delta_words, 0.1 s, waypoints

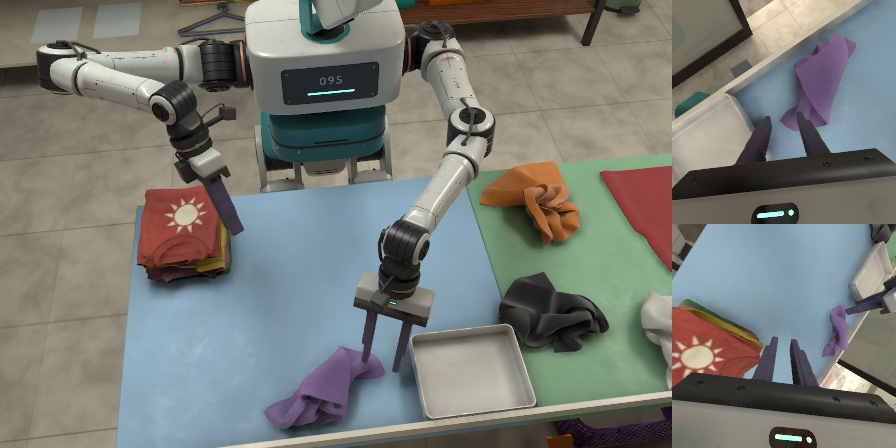R -206 953 714, 30 90 -33, 50 -44 -74, 23. L 74 1066 489, -12 93 -36, -95 0 32, 47. Base. Camera 1115, -1 80 60, 100 1 0

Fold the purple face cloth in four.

R away 1 tipnear 1 cw 1 L left 1 down 10 B500500500
